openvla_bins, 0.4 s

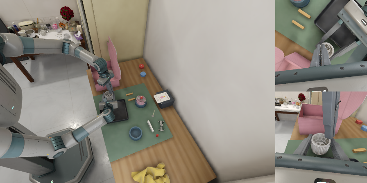R -231 20 1138, -16 -53 83, 99 -8 14, 65. L -206 0 1114, 15 69 71, -46 69 -57, 3. Base. Camera 989, 6 -60 -80

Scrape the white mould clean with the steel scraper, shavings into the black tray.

128 128 128 128 128 128 111 127 122 116 132 118 132 0 128 128 128
